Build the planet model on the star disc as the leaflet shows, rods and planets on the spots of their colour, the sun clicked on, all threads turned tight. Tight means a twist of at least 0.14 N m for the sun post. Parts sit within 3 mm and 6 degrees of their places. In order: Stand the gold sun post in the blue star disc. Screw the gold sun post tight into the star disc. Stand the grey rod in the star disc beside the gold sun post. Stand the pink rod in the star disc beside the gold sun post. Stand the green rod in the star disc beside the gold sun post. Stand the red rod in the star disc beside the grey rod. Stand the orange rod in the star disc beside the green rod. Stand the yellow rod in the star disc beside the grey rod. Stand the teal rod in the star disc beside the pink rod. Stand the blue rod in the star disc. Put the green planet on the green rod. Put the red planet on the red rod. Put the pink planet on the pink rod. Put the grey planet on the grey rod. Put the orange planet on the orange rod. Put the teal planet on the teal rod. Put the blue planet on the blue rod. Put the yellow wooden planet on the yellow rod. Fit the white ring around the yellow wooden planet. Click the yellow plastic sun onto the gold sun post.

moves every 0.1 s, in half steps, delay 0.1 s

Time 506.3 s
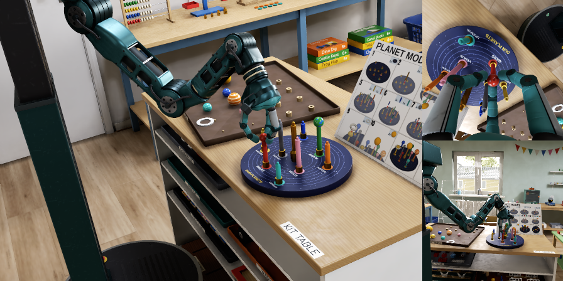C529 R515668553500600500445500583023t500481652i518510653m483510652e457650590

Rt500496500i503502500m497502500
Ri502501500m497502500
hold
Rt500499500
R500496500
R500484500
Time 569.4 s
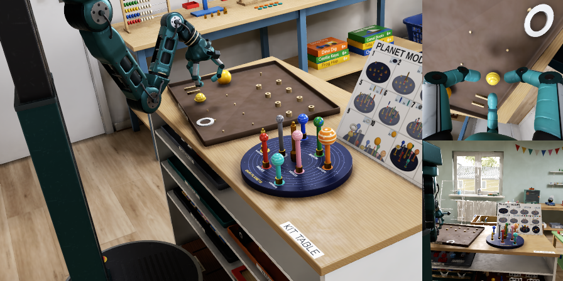C529 R471675678503600502402503478046t500468639i527515636m474515635e424667639

R483522521500494500500
R494516509500496500500
hold
hold
hold
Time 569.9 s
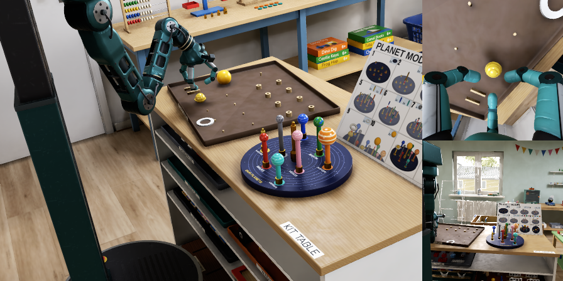C529 R466680684503600502404503472047t500468637i527516637m473516637e420668638

hold
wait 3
R500514500
R500530500
R498548500
R500556500502500500500
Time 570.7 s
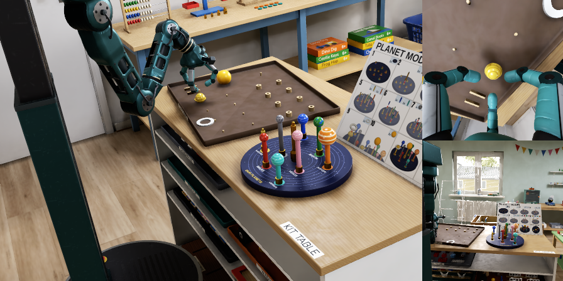C529 R466683684502600502404503472047t500468637i527516637m473516637e419669637

R500548498
R500532498
R500516500
hold
hold
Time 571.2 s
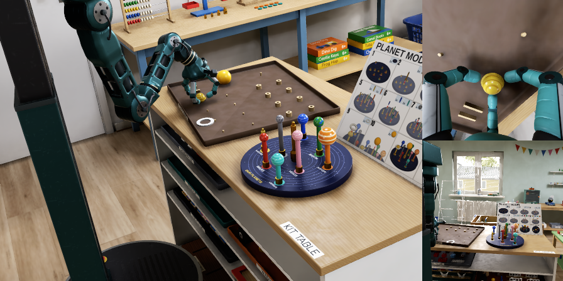C529 R466693684502600503404503472047t500468637i527516637m473516637e416670631

Rt500502500i497498500m503498500
Rt500508500i493496500m507496500
Rt500511500i489494500m511494500
Rt500512500i489494500m511494500
Rt500500499i498499498m502499498
Rt500502496i496497495m504497495
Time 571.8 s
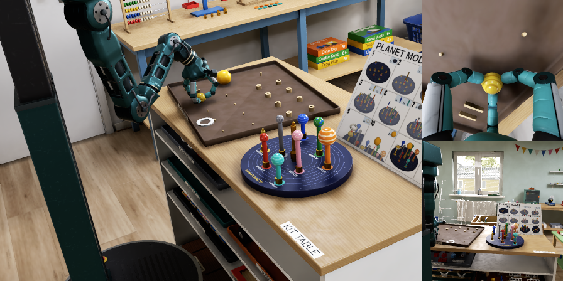C529 R466692684503600503404503472035t500474638i522513639m478513639e416670631

R500506500
R500498500t500502498i497498498
R500488500
R500480500
R502476498500502500500
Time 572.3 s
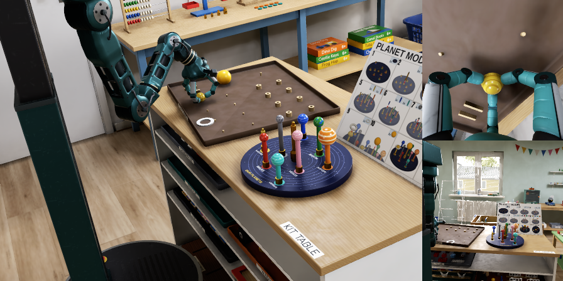C529 R466692684502600503404503472034t500474636i522512636m478513636e416670632

R509476490500506500500
R520476476500512502500
R537476455500520502500
R549476437498528500500
R556476425498534500500
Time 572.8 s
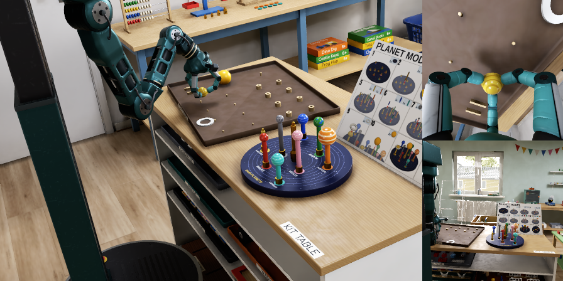C529 R470686679502600503402502480034t500474636i522512636m478513636e419669634

R560478419500536500500
R560478417500538500500
R557478414498538502500
R555478414498536502500
R553480414498536500500
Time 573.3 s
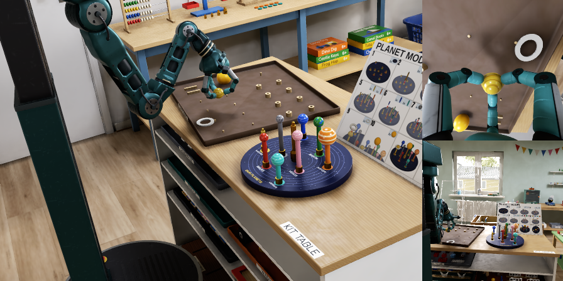C529 R485680658502600502401502513034t500474636i522512636m478513636e428668631

R549480411498536500500
R547478410498538500500
R546478408498538500500
R542480407498536500500
R538480406498536500500
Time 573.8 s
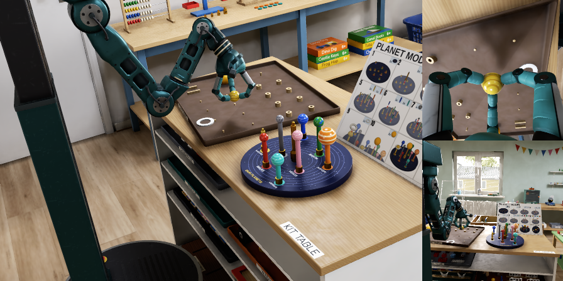C529 R499674634502600501411501546034t500474636i522512636m478513636e439664626

R536480406498538500500m503498498
R534480405498538500500
R531480402498536498500
R529478402498536498500
R527478401498536500500
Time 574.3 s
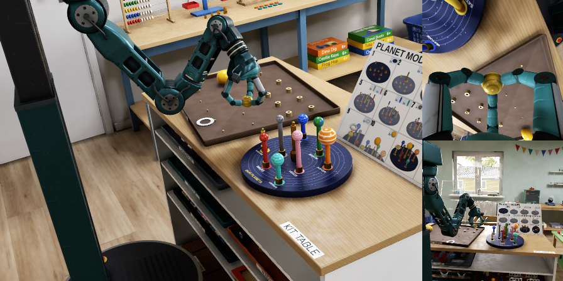C529 R508669608502600500431502573034t500474636i522512636m478513636e449660618

R525480401498536500500
R522482404498536498500
R518482414498532498500
R515484427498528500500
R509490451498520500500
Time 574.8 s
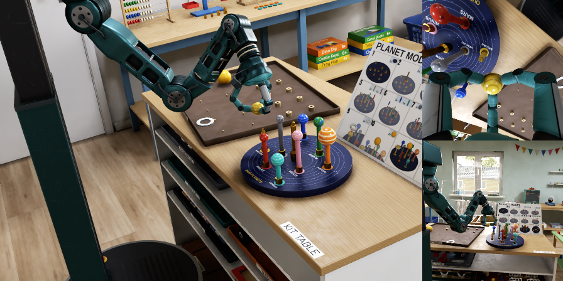C529 R514664583503600499458502591034t500474636i522512636m478513636e458653606

R505494470498512500500
R501496486
R501498496
hold
hold
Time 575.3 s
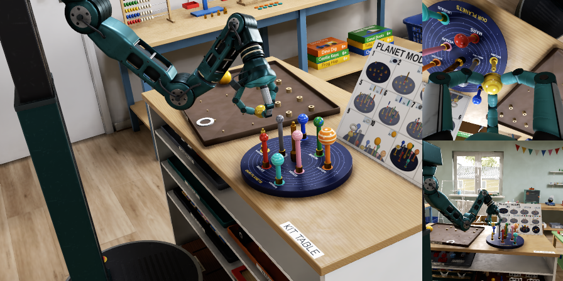C529 R516662575503600498468503595034t500474636i522512636m478513636e461650603

Rm503497499
Rm502497499
Rm502497499
Ri497497498m502497498
Ri497497498m502497498
Ri497497498m502497498
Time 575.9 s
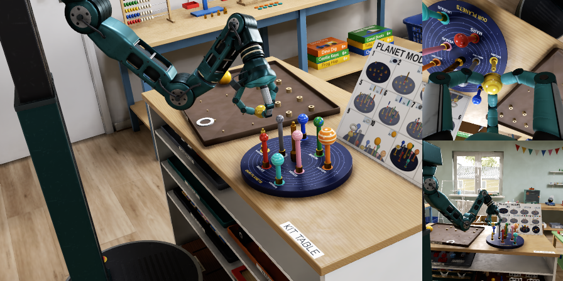C529 R515662575503600498467503595034t500474636i522512636m478513636e461650603

Ri497497499m502497499
R500514500i498497499m502497499
R500530502i498497499m502497499
R500538502i498497498m502497498
R500536502i498497498m502497498
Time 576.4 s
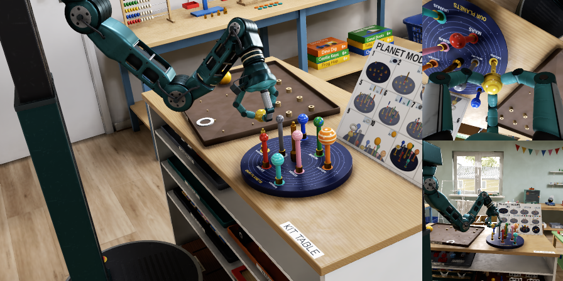C529 R515666575503600498467503595034t500474636i522512636m478513636e459651603

R500528500i498497498m502497498
R500520500i498497499m502497499
R500514500i498497499m502497499
R500510500i498497499m502497499
R500506500i498497498m502497498
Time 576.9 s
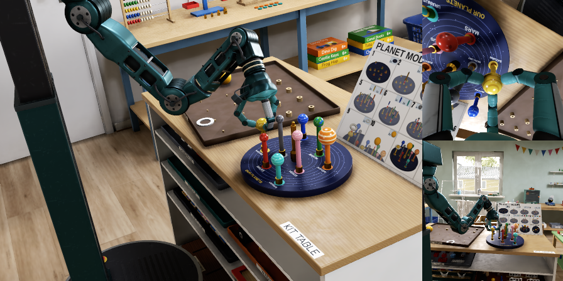C529 R516672576503600498467503595034t500474636i522512636m478513636e456654604

Ri498497498m502497498
Ri498497498m502497498
R500500502i498497499m502497499
Ri498498499m502498499
Rt500501500i499499500m501499500
R500500500t500499500i501500500m499500500
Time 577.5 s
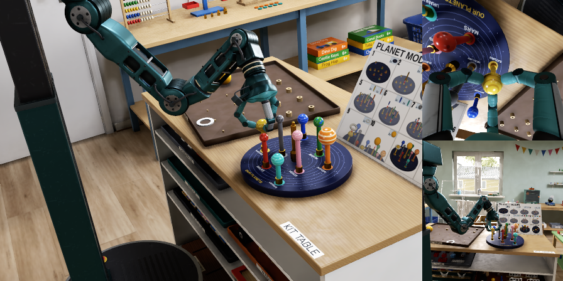C529 R516673576503600498467503595034t500474636i522512636m478513636e456655604

Ri501501500m499501500
Rt500497500i502501500m498501500
Rt500497500i503502500m497502500
Rt500496500i504502500m496502500
hold
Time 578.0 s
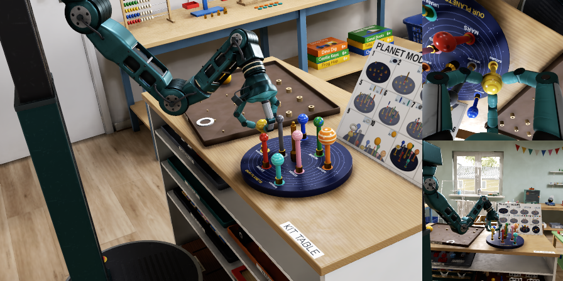C529 R516673576503600498467503595040t500471636i524514636m476514636e456655604

R500498500
R500488500i501501500m499501500
R500474500
R500452500
R500436500
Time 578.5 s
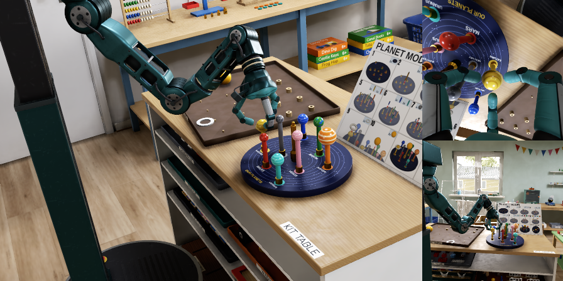C529 R516669576503600498467503595045t500469636i527515636m473515636e457654604

R500444500
R500462500
R500482500
R500494500
hold
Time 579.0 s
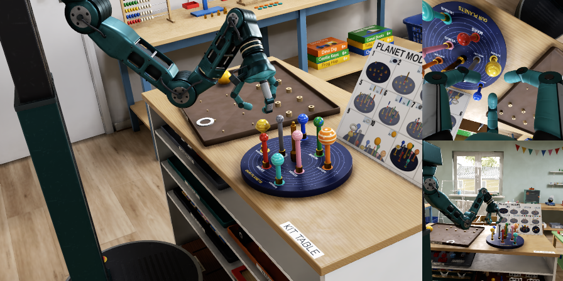C529 R516659576503600498467503595046t500469636i527515636m473515636e462649603

hold
Rt500499502i502501502m498501502
Rt500489510i510506510m490506510
Rt500472517i526515517m474515517
Rt500459514i534520514m466520514
Rt500461506i531518506m469518506
Rt500475500i522513500m478513500
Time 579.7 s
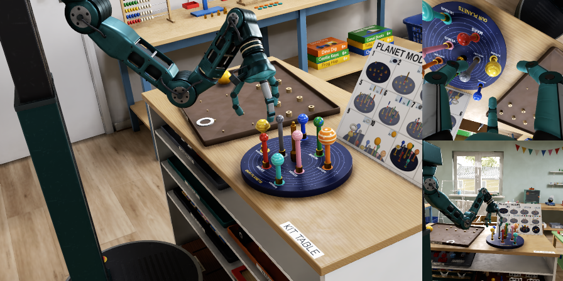C529 R516659576503600498467503595114t500434654i556533654m444533654e463649603

hold
Rt500496499
hold
R501496504500498498500t500509500i496498500m504498500
R508490512501496496500t500513500i491495500m509495500
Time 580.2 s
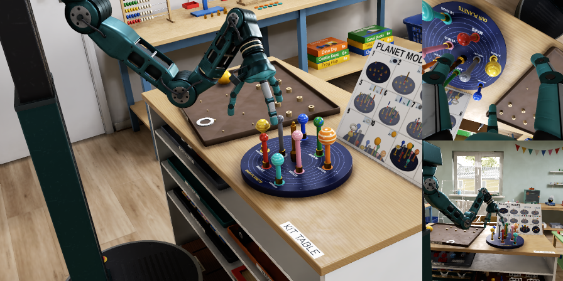C529 R516659576503600498467503594148t500416653i573542653m427542653e463649603

R515480526499490494500i491495499m509495499
R523468542498482489500t500507499i491495499m509495499
R529458560497476485500t500505500i491495500m509495500
R530454575498472481500t500504500i490494500m510494500
R524456582498470481500t500505500i489494500m510494500
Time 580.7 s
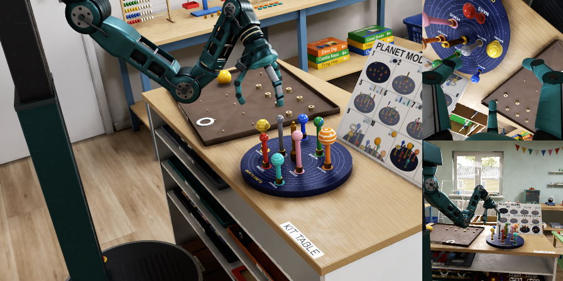C529 R521651586513599498454508589118t500432653i558534653m442534653e465647607

R517460586498468483500t500506500i490494500m510494500
R508470590497466485500t500507500i490494500m510494500
R497482594499466487500t500508500i490494500m510494500
R485500593498466491500t500508500i490494500m510494500
R473516592499464496500t500509500i490494500m510494500
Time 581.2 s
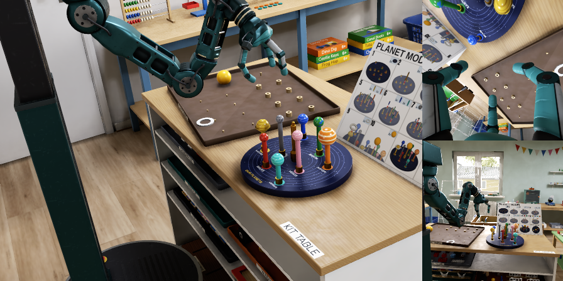C529 R524643610527596501432518571087t500442653i542524652m457525653e465647618

R460532587498464500500t500509500i495497500m509495500
R449546579498468502500t500509500i496497500m504497500
R442554567497470505500t500512500i496498500m503498500
R436560557496472509500t500501500i498499500m502499500
R432562548495472511500t500505499i491495498m509495498
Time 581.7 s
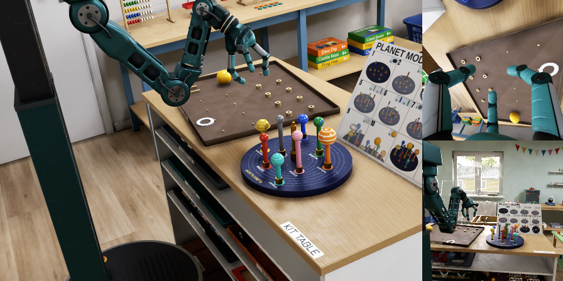C529 R512654631524597506414519547063t500457653i534519653m467519653e452657627

R428564539495474513500t500504500i499499500m501500500
R425564530495476513500t500506499i496498499m504498499
R421564523495476513500t500501500i503502501m497502501
R418562518493476515500t500502500
R415558511493478515500
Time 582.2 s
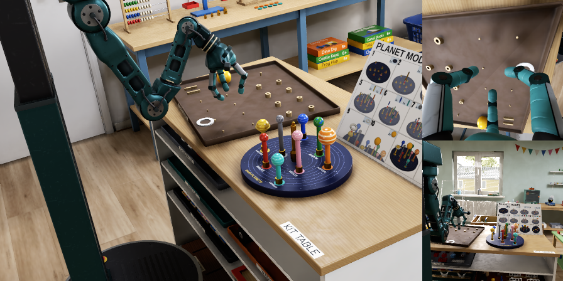C529 R491671640512599505404511525056t500461652i531518652m470517652e432667626

R421552506493480515500
R432542503495484513500
R449530501496488509500
R464520498499490506500
R480510497499494504500
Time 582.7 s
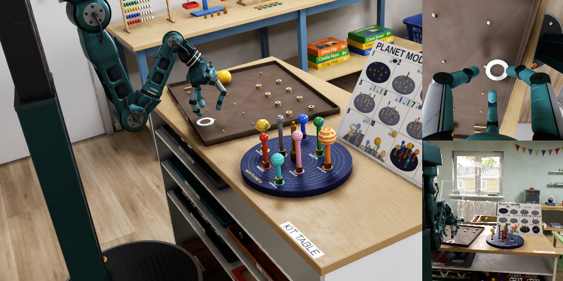C529 R473682641502600500400502509057t500463652i532519653m468518653e415672621

R492504498
hold
hold
hold
R498518500
R496536499500500502500
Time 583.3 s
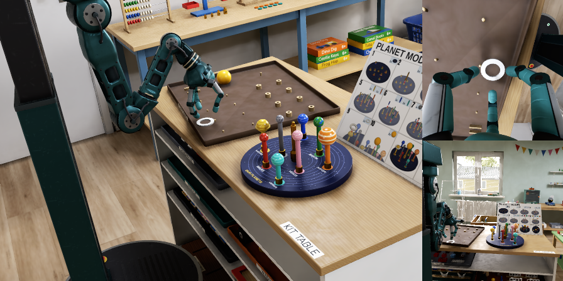C529 R471683641500600500400500508057t500463652i532519653m468518653e413672619

R498542500
R500538500
R500522500
R498508500
hold
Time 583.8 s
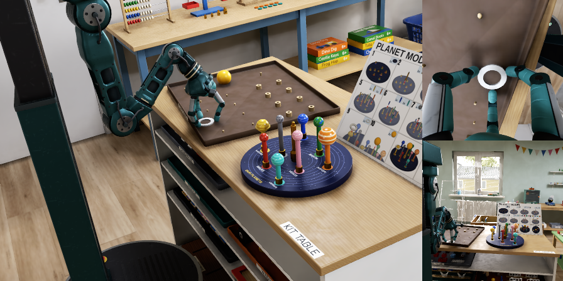C529 R471691640500600500400500508057t500462652i532518652m468518653e408673616

Ri498499500m503498500
Ri493496500m508496500
R498504502t500505499i494497498m507496498
Rt500506499i494497498m506497498
Rt500508499i495497498m505497498
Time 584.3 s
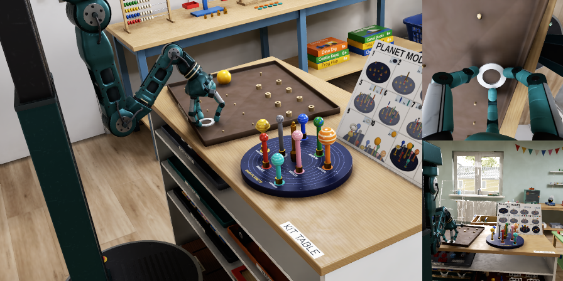C529 R471691640500600500400500508048t500463652i526515652m474515652e407673616

R498498502t500508499
R497490503t500508498i495497498m505497498
R499482504t500507498i494497498m506496497
R502474502500500500500t500508498i493496498m507496497
R507460497500504498500i492496497m508496497
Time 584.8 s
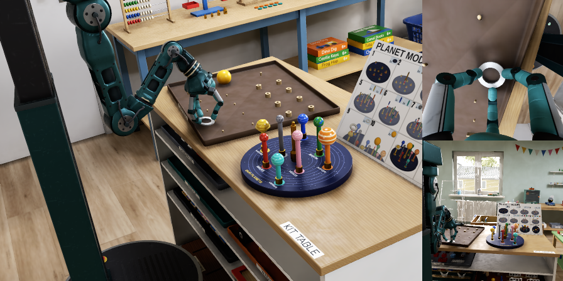C529 R471689641500600500400500508039t500471650i524514651m476514651e408673617

R507468497t500503499i492495497m508495497
R502486498t500507498i491495497m509495497
Rt500495502i506504504m494504504
Rt500498503i506504505m493504505
Rt500504500i495497499m505497499
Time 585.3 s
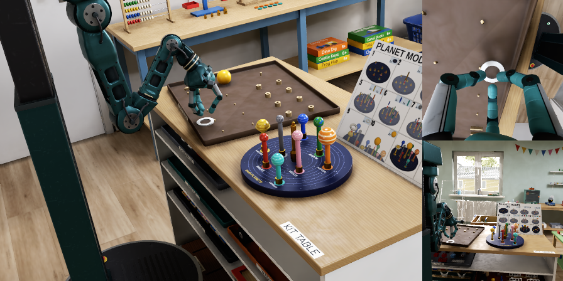C529 R471684640500600500400500510028t500475650i518510650m482510650e412672619

R500500500500498500500t500509497i489494495m511494495
R500500502500494500500t500497499i500500498m500500498
R499498506500488500500t500480503i520511504m480511504
R497498512500480500500t500474503i528516505m472516505
R497498512500476500500
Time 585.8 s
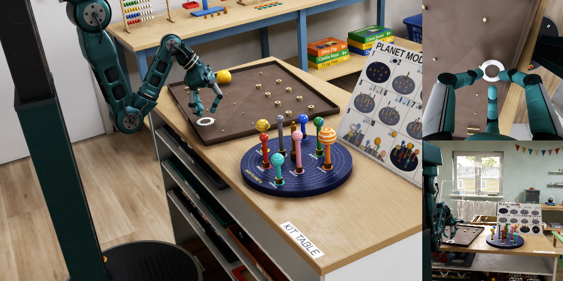C529 R471684641500600500400500503042t500467652i524514651m476514651e412672619

R498498510500478500500
R500498508500484500500
R501498504500490500500m498501500
R500500502
hold
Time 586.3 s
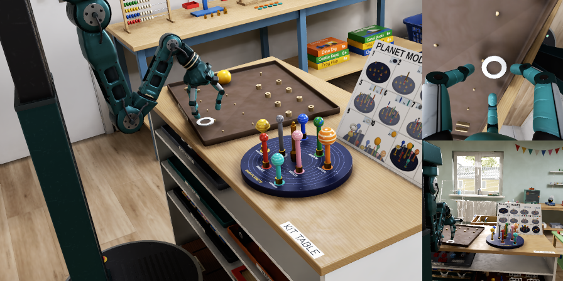C529 R471683643500600500401500488076t500453652i540523653m460523653e412672619

hold
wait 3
R500518500502500502500
R500536500
R500542500
R500534500
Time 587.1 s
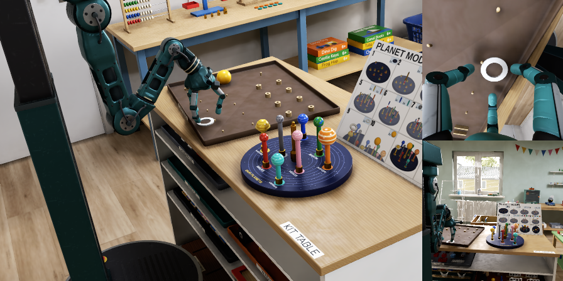C529 R471688643499600500401499488076t500453652i540523653m460523653e410673618

R500520500
hold
hold
Rt500503500i498499500m503499500
Rt500505500i496497500m504497500
Rt500505500
